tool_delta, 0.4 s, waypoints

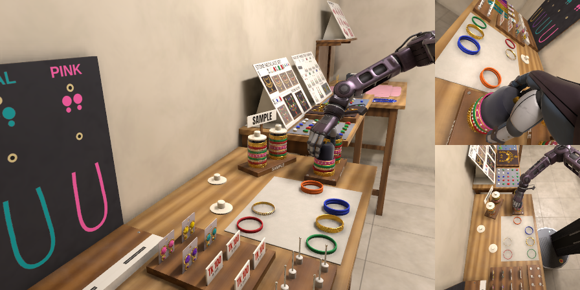R 332 364 966, 0 100 0, -82 0 -58, 71, tips 12 -3 104, 18 81 105, 4 80 105, -11 77 103, -23 72 92. Base. Camera 454, -1 32 95, 100 4 0

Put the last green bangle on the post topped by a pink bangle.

R526534438500500500502t500498500i500501500m500501500r500507500l499510496 B500500500
